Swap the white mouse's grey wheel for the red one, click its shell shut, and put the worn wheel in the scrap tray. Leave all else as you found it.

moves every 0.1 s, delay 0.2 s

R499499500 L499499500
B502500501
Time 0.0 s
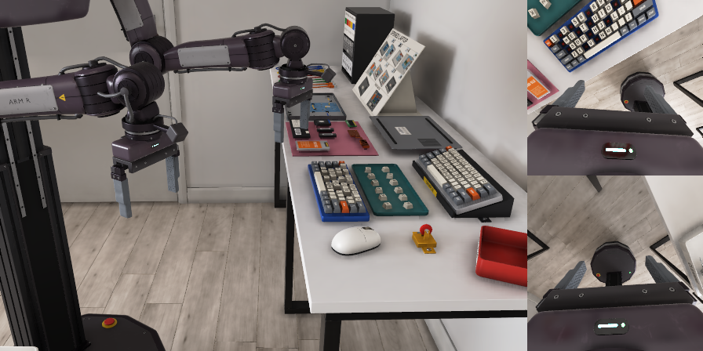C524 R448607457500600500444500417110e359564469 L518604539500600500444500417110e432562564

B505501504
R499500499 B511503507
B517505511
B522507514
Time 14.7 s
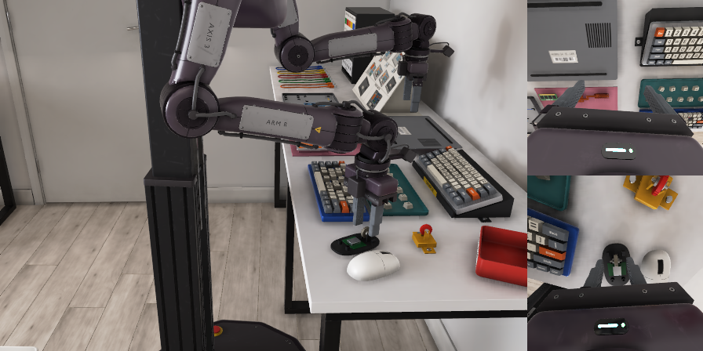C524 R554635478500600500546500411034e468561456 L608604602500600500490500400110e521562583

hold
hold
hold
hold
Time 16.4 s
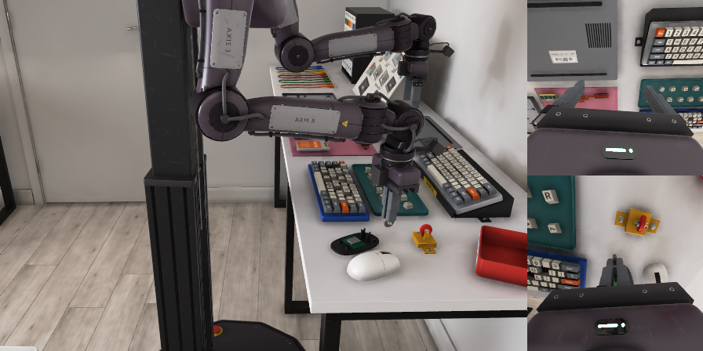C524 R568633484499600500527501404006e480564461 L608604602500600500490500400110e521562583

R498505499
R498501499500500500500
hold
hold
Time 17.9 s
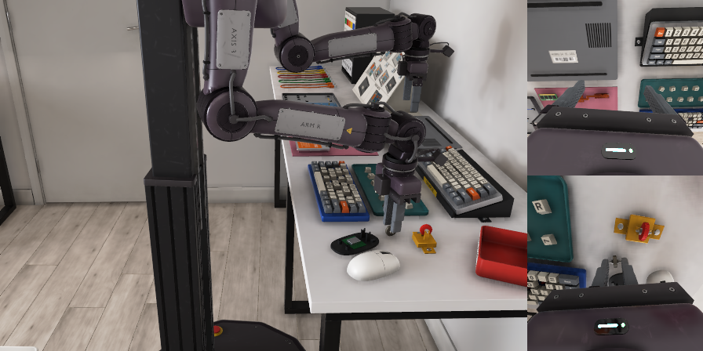C524 R569637484500600500524500403024e483564461 L608604602500600500490500400110e521562583

R500481499500501500500
R507474495500506500500
R516474491500511500500
R526483487500513500500
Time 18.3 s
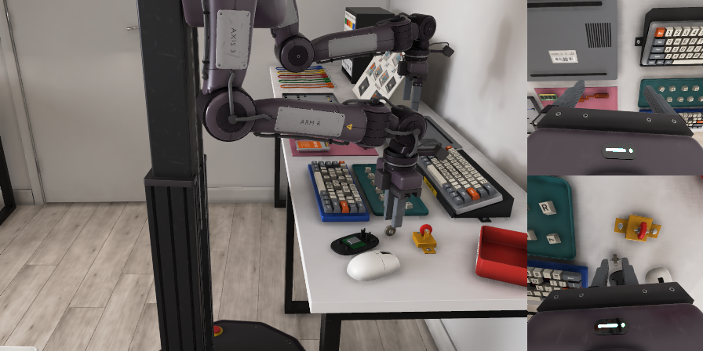C524 R569633485500600500524500403024e483564461 L608604602500600500490500400110e521562583

R531493485500513500500
R525501488500509500500
R515505492500505500500
R505504495
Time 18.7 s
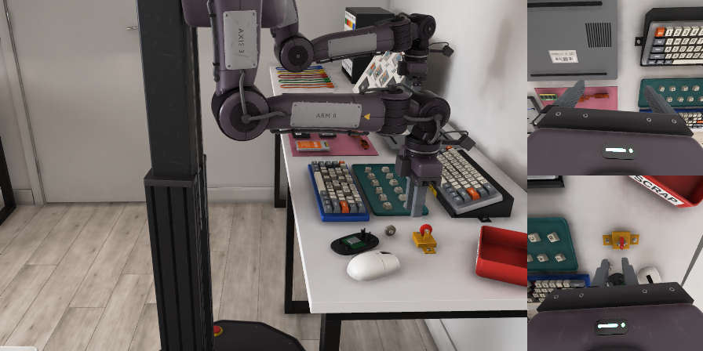C524 R580626479500600500506500400024e491565463 L608604602500600500490500400110e521562583

R500500498500501499500
hold
hold
hold
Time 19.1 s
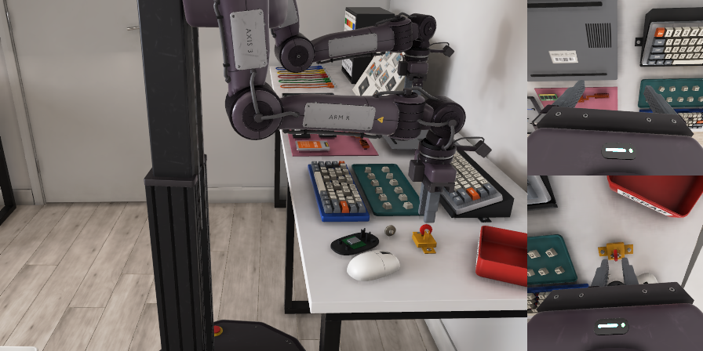C524 R584627477500600500501500400024e494565464 L608604602500600500490500400110e520562583

hold
R500506499
R501511499
R500512499
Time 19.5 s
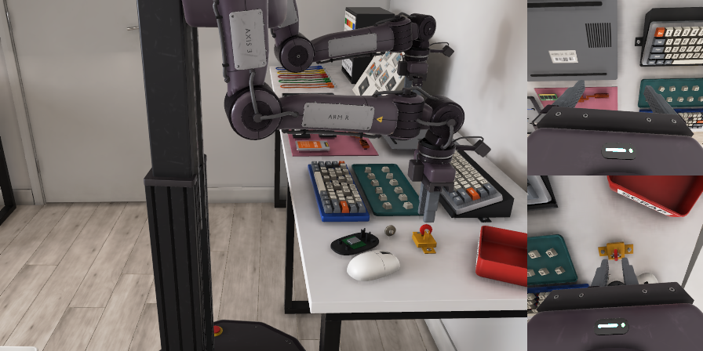C524 R584627477500600500501500400024e494565464 L608604602500600500490500400110e521562583

R500510499
R499506499
hold
hold
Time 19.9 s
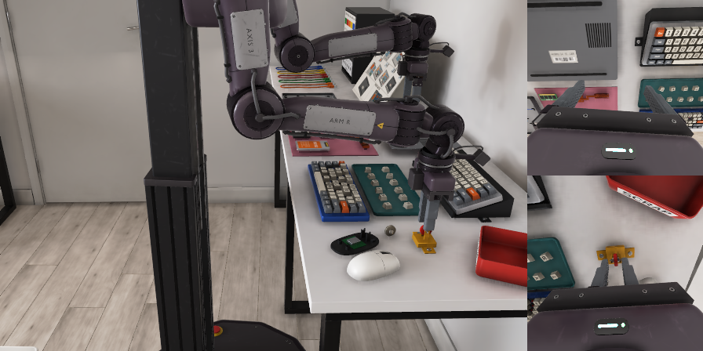C524 R585632477500600500501500400024e495565464 L608604602500600500490500400110e521562583

R499500499500500500482
hold
R499499499
hold
hold
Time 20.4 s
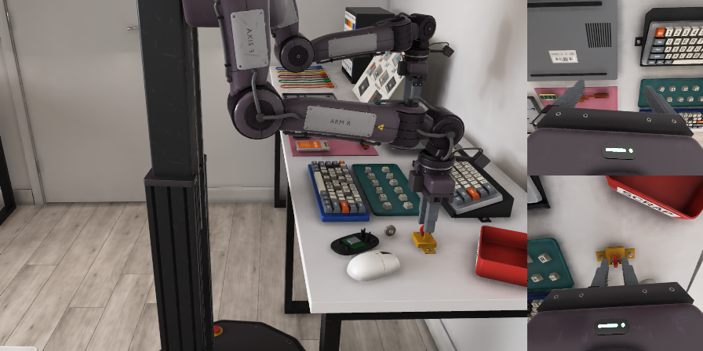C524 R585633477500600500501500400019e496565464 L608604602500600500490500400110e521562583

hold
R499498500
R498490500500499500500
R494482500500497500500
R481483501501491500500
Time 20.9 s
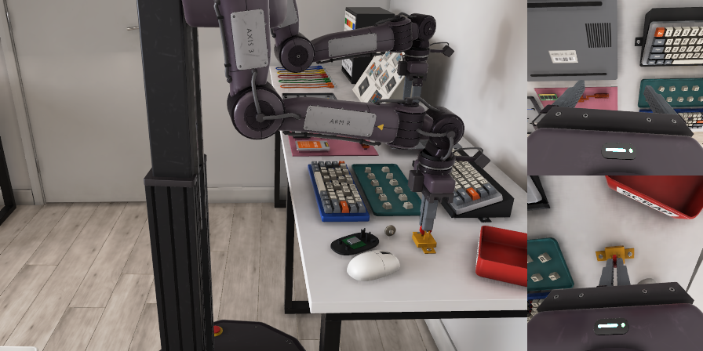C524 R585633477500600500501500400006e495565464 L608604602500600500490500400110e521562583

R467491501501485500500
R461496500500482500500
R460499500500481500500
R460500501500481500500
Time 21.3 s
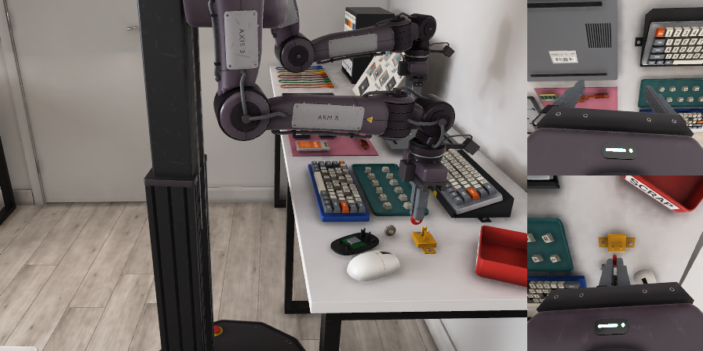C524 R577627477500600501514501401006e487565463 L608604602500600500490500400110e520562583

R462501500500483500500
R469505500500488500500
R478508500500494501500
R488506500
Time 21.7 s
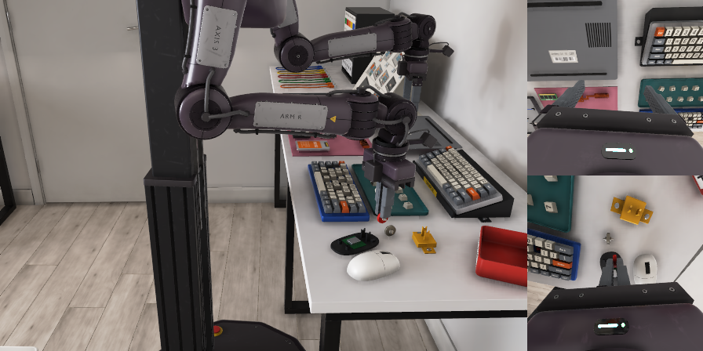C524 R560626478500600500541500409006e471562459 L608604602500600500490500400110e521562583

R495502500500499500500
R499500500
hold
hold
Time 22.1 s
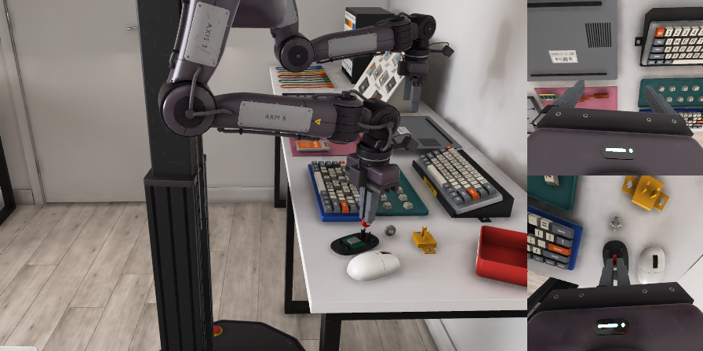C524 R554629478500600500547500411006e467561457 L608604602500600500490500400110e521562583

hold
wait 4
R499505500504499502500e506503516
R499509501508498504500
R498510501511499506500
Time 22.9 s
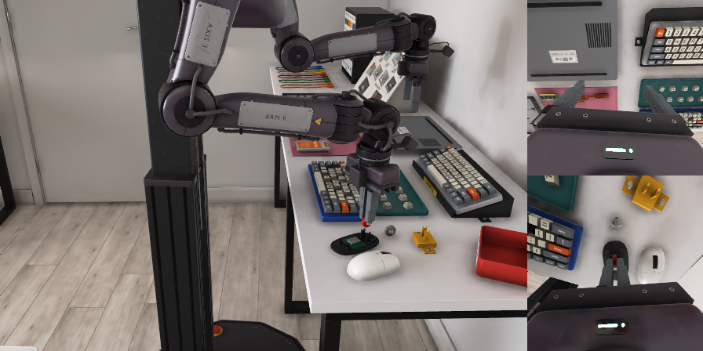C524 R554629478500600500547500412006e467561457 L608604602500600500490500400110e521562583

R498509502512499507500
R498505501508500505500
R499501499
R500500496
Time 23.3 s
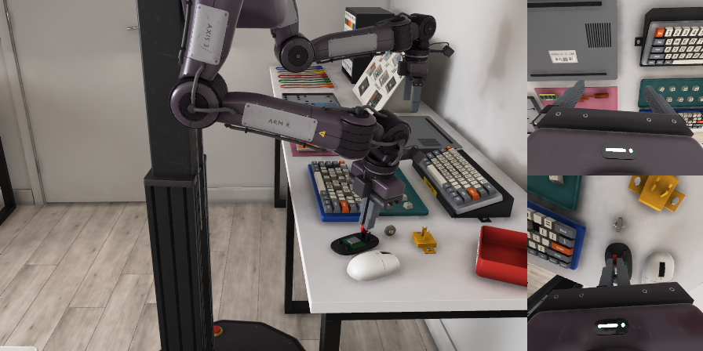C524 R554633479492598515548517414006e471562474 L608604602500600500490500400110e521562583

R500500496498500499500
R500501497494500496500
R500502499490500494500
R499503499490500494500
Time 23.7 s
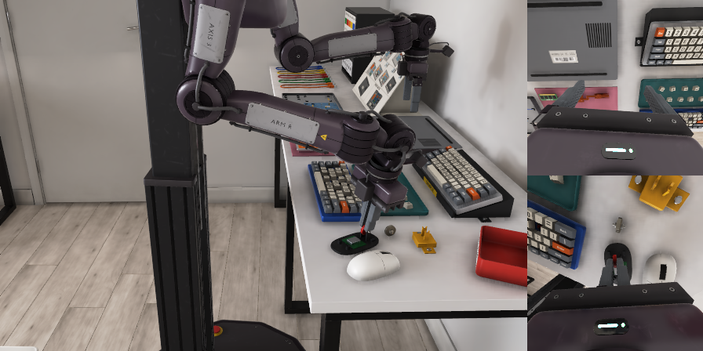C524 R554634479491598517547519414006e473562476 L608604602500600500490500400110e521562583

R498503499491500494500
hold
R499500500498500499500
hold
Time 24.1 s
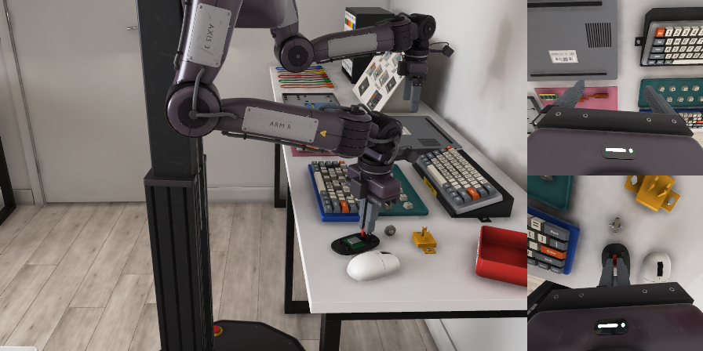C524 R554635478499600502548502412006e469562457 L608604602500600500490500400110e521562583

hold
R499500500501500500540
R499500500501500500540
R499500500500500500540
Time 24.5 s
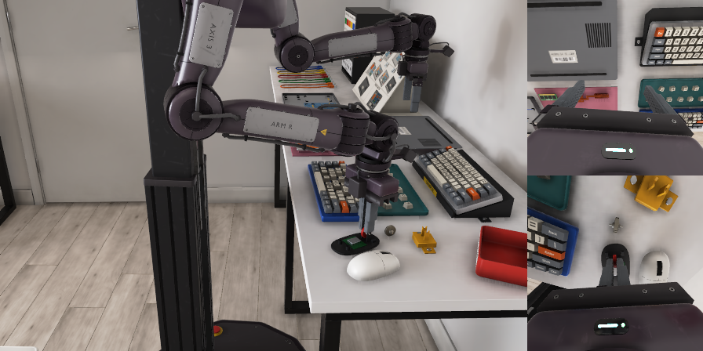C524 R554635478500600500548500412006e470562454 L608604602500600500490500400110e521562583

R499500499500500500540
R500500499500500500540
R499499500500500500540
R499499500500500500531
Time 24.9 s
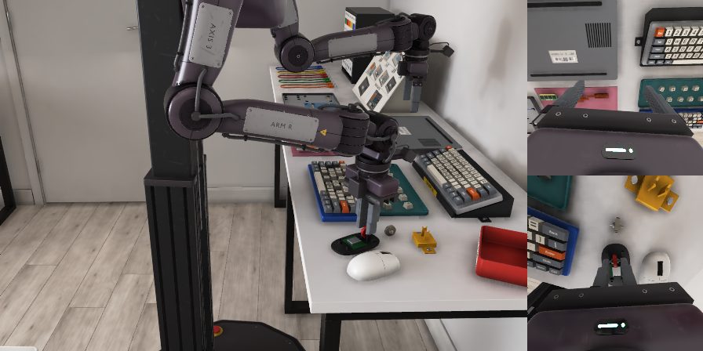C524 R554635478500600500548500412027e469562455 L608604602500600500490500400110e521562583

hold
hold
hold
R499498499
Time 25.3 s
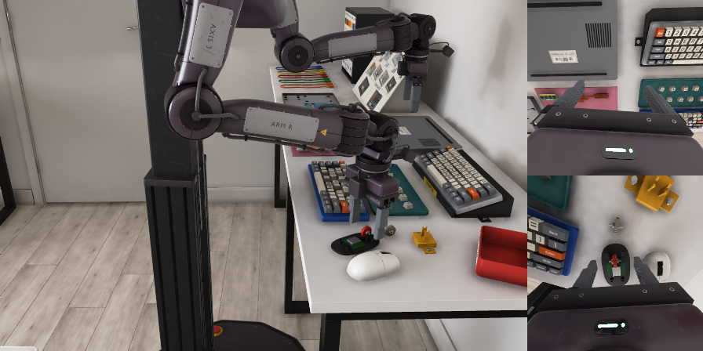C524 R554635479499600500548500412073e470562455 L608604602500600500490500400110e521562583

R499489498
R499480493
R498483478500501499500
R498491462500502500500
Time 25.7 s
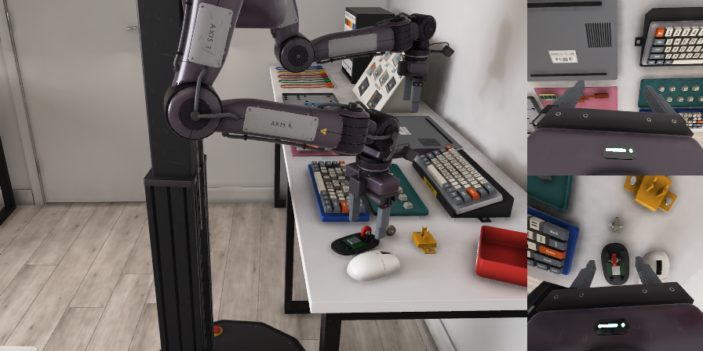C524 R554633478500600500548500412073e469562456 L608604602500600500490500400110e521562583

R498497455500502500500
R498500457500502500500
R499504467500502500500
R499508480
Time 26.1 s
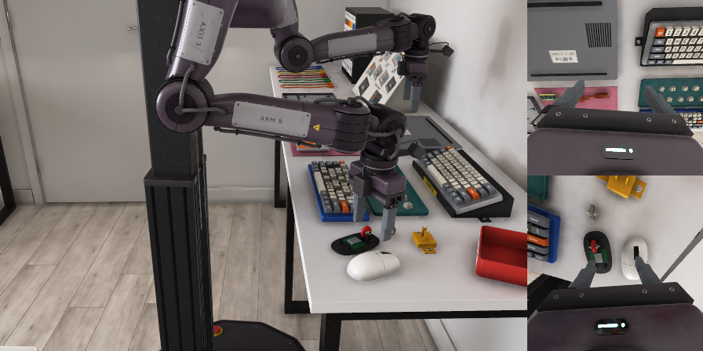C524 R553628464500600500546500411073e465561462 L608604602500600500490500400110e521562583

R499506491
R499501497
hold
hold
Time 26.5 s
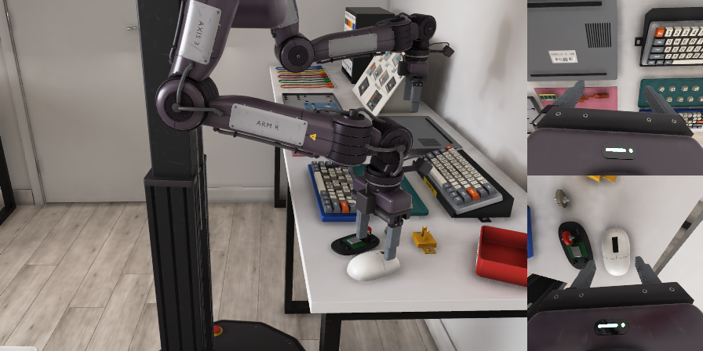C524 R553631454500600501544501410073e466561464 L608604602500600500490500400110e521562583

R499511499
R499523499e505501481
R498525499
R498521498
